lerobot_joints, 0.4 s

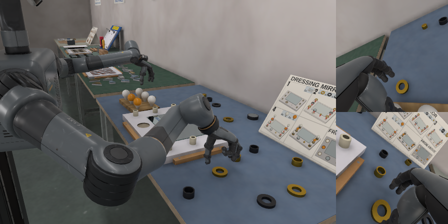R joints 49 57 -56 108 39 -69 60, 634 -159 57, 0 -1 -100, 100 5 0, 73, tips 17 2 124, 28 91 124, 6 92 125, -13 40 67. L joints 3 76 6 96 49 -75 51, 532 619 134, 0 0 -100, -71 -70 0, 73, tips 17 -2 124, 28 -91 124, 6 -92 124, -13 -40 67. Torso joints 574. Base. Camera 267 -827 507, 25 90 -36, 97 -26 1
{"right_j1.pos": 48.7, "right_j2.pos": 56.6, "right_j3.pos": -55.7, "right_j4.pos": 108.1, "right_j5.pos": 39.5, "right_j6.pos": -68.6, "right_j7.pos": 60.3, "right_grip.pos": 76, "right_thumb_x.pos": 17.0, "right_thumb_y.pos": 2.0, "right_thumb_z.pos": 123.6, "right_index_x.pos": 27.6, "right_index_y.pos": 91.3, "right_index_z.pos": 124.4, "right_middle_x.pos": 5.6, "right_middle_y.pos": 91.5, "right_middle_z.pos": 124.6, "right_ring_x.pos": -13.1, "right_ring_y.pos": 40.2, "right_ring_z.pos": 66.5, "left_j1.pos": 2.5, "left_j2.pos": 76.0, "left_j3.pos": 5.5, "left_j4.pos": 95.6, "left_j5.pos": 48.5, "left_j6.pos": -74.9, "left_j7.pos": 51.0, "left_grip.pos": 76, "left_thumb_x.pos": 17.0, "left_thumb_y.pos": -2.0, "left_thumb_z.pos": 123.6, "left_index_x.pos": 27.7, "left_index_y.pos": -91.4, "left_index_z.pos": 124.4, "left_middle_x.pos": 5.6, "left_middle_y.pos": -91.9, "left_middle_z.pos": 124.3, "left_ring_x.pos": -13.1, "left_ring_y.pos": -40.3, "left_ring_z.pos": 66.5, "t1.pos": 574.4, "forward.pos": 0.0, "left.pos": 0.0, "turn_left.pos": 0.0}

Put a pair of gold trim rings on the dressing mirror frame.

{"right_j1.pos": 48.7, "right_j2.pos": 56.7, "right_j3.pos": -55.7, "right_j4.pos": 108.1, "right_j5.pos": 39.6, "right_j6.pos": -68.6, "right_j7.pos": 60.2, "right_grip.pos": 77, "right_thumb_x.pos": 17.1, "right_thumb_y.pos": 1.5, "right_thumb_z.pos": 123.5, "right_index_x.pos": 27.4, "right_index_y.pos": 91.5, "right_index_z.pos": 124.3, "right_middle_x.pos": 5.6, "right_middle_y.pos": 91.8, "right_middle_z.pos": 124.6, "right_ring_x.pos": -13.1, "right_ring_y.pos": 40.2, "right_ring_z.pos": 65.8, "left_j1.pos": 21.1, "left_j2.pos": 68.4, "left_j3.pos": -12.7, "left_j4.pos": 73.6, "left_j5.pos": 37.1, "left_j6.pos": -71.7, "left_j7.pos": 60.3, "left_grip.pos": 77, "left_thumb_x.pos": 17.0, "left_thumb_y.pos": -1.5, "left_thumb_z.pos": 123.5, "left_index_x.pos": 27.5, "left_index_y.pos": -91.5, "left_index_z.pos": 124.3, "left_middle_x.pos": 5.6, "left_middle_y.pos": -91.9, "left_middle_z.pos": 124.5, "left_ring_x.pos": -13.0, "left_ring_y.pos": -40.3, "left_ring_z.pos": 65.8, "t1.pos": 574.4, "forward.pos": 0.0, "left.pos": 0.0, "turn_left.pos": 0.0}
